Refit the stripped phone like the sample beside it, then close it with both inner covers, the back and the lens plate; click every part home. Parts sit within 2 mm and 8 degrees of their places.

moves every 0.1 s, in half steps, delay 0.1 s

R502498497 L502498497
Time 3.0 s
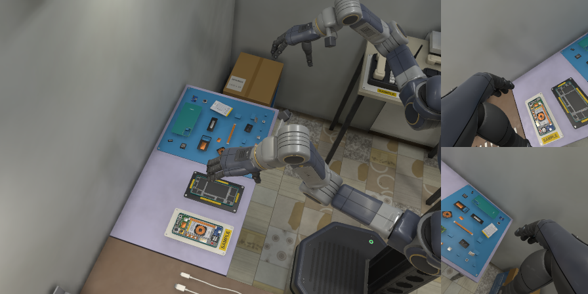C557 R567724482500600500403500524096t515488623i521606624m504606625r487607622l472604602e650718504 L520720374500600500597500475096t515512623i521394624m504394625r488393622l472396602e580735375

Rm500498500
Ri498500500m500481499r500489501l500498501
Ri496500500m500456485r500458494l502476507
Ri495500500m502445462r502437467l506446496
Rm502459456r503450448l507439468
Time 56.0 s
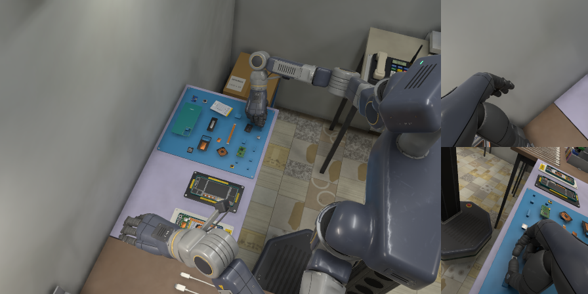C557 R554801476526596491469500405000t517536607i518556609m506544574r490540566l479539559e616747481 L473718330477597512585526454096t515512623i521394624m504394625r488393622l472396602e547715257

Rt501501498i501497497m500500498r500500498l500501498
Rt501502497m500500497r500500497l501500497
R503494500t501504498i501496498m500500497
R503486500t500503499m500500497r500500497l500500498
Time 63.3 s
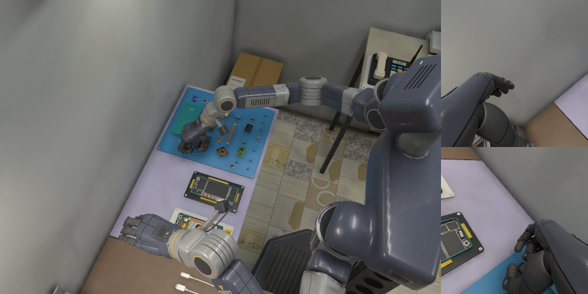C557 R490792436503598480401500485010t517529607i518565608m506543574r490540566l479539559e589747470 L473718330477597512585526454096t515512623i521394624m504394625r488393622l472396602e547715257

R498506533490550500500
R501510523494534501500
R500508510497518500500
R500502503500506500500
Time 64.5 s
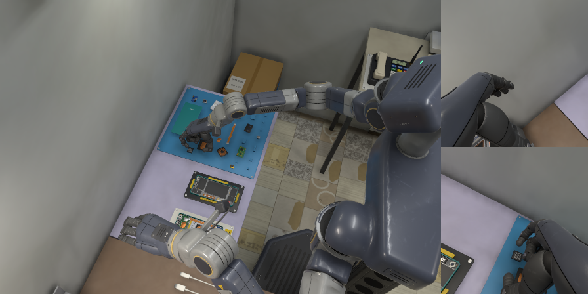C557 R493790435497596472404505528036t515513615i515585619m506543574r490540566l479539559e594752469 L473718330477597512585526454096t515512623i521394624m504394625r488393622l472396602e547715257

R546498415497504488500e485506484
R536498435497502490500t500498501e486500489
R524498458498500493500t500499500
R513500480498500496500t499500500
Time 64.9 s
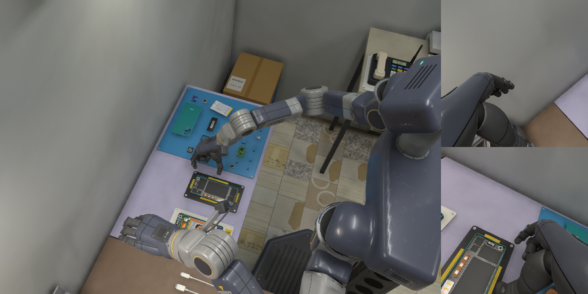C557 R502790417504595470406514530048t516504624i515590625m506543574r490540566l479539559e591754466 L473718330477597512585526454096t515512623i521394624m504394625r488393622l472396602e547715257

R506500495t499500500
hold
hold
R507502500500484500500
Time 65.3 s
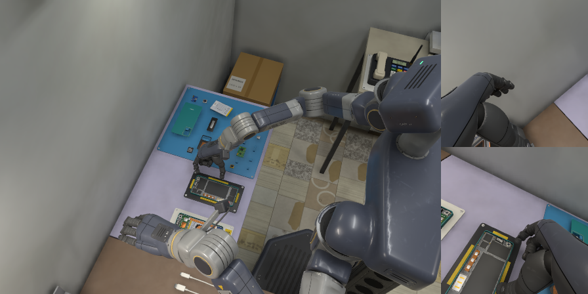C557 R504790414506595469406516530048t515503624i515590625m506543574r490540566l479539559e591754465 L473718330477597512585526454096t515512623i521394624m504394625r488393622l472396602e547715257

R514506498500468500500
R516510499500466500500
R514512501500470500500
R510508500499482502500
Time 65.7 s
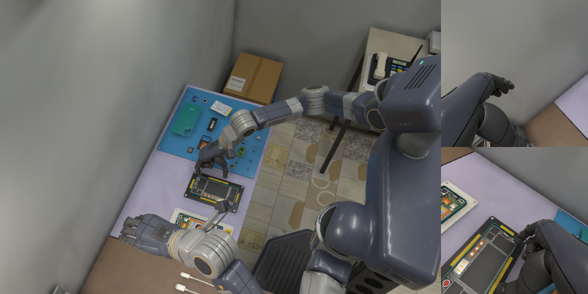C557 R506792413512595471402516510048t515503624i515590625m506543574r490540566l479539559e592754466 L473718330477597512585526454096t515512623i521394624m504394625r488393622l472396602e547715257

hold
hold
hold
R502506501
R503512502
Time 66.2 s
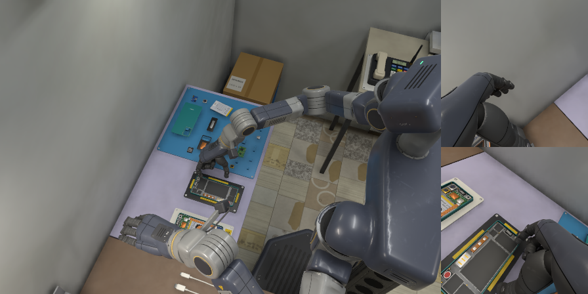C557 R507793413513595472401515505048t515503624i515590625m506543574r490540566l479539559e593754467 L473718330477597512585526454096t515512623i521394624m504394625r488393622l472396602e547715257

R503512502
hold
hold
R503500500
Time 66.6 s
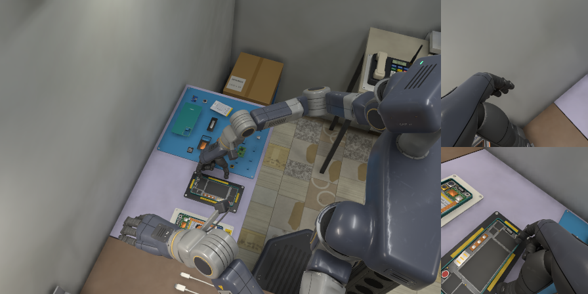C557 R507795414513595471401515505048t515503624i515590625m506543574r490540566l479539559e594755466 L473718330477597512585526454096t515512623i521394624m504394625r488393622l472396602e547715257

R500500500
hold
R500498500
R500498500
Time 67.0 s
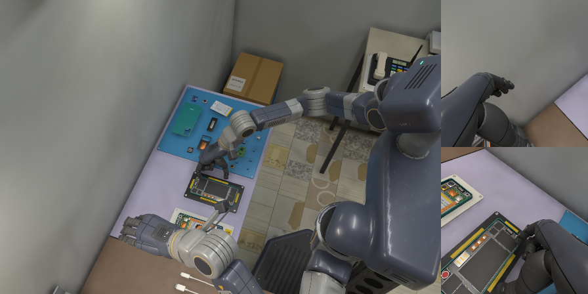C557 R507795414513595471401515505048t515503624i515590625m506543574r490540566l479539559e594755466 L473718330477597512585526454096t515512623i521394624m504394625r488393622l472396602e547715257

hold
hold
hold
hold
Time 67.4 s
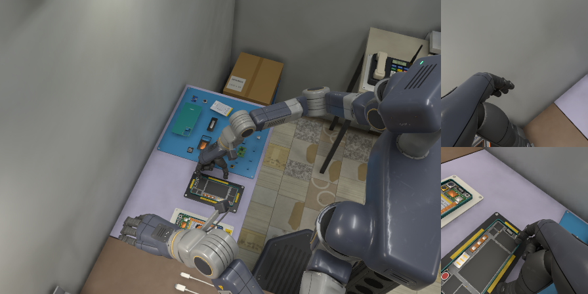C557 R506795413513595471401515505048t515503624i515589625m506543574r490540566l479539559e593755466 L473718330477597512585526454096t515512623i521394624m504394625r488393622l472396602e547715257

Ri499501501
hold
hold
hold
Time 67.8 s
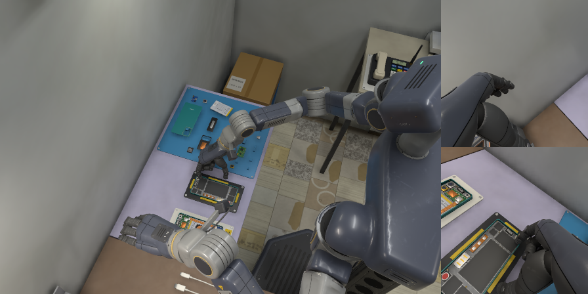C557 R506795413513595471401515505048t515503624i515589626m506543574r490540566l479539559e593755466 L473718330477597512585526454096t515512623i521394624m504394625r488393622l472396602e547715257

Ri500502499
hold
R502500501
hold
hold
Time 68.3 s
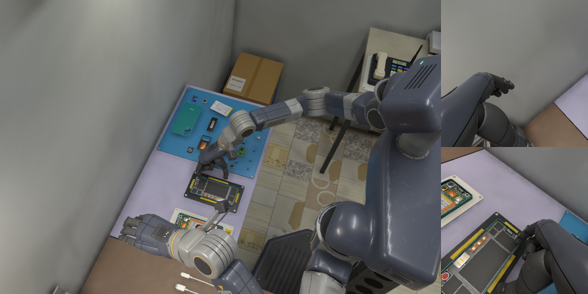C557 R506795413513595471401515505048t515503624i515589625m506543574r490540566l479539559e593755466 L473718330477597512585526454096t515512623i521394624m504394625r488393622l472396602e547715257

hold
hold
Ri500503500
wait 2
R499500502
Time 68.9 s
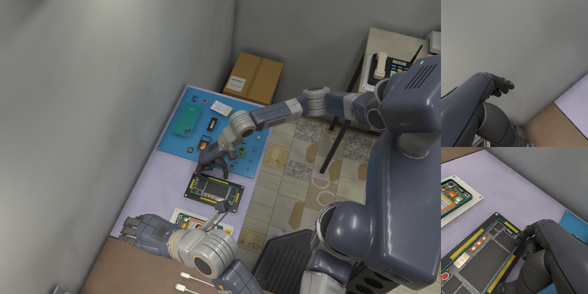C557 R506795413513595471401515505048t515503624i515590626m506543574r490540566l479539559e593755466 L473718330477597512585526454096t515512623i521394624m504394625r488393622l472396602e547715257

R497500500
Ri500504499
hold
Ri500506499
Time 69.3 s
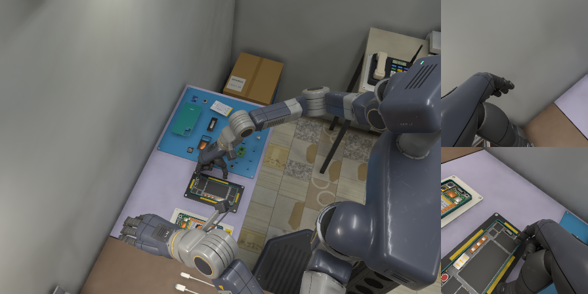C557 R506795413513595472401515505047t515503624i515588625m506543574r490540566l479539559e593755466 L473718330477597512585526454096t515512623i521394624m504394625r488393622l472396602e547715257

hold
hold
R502496501i500507499
R504494501e495492506
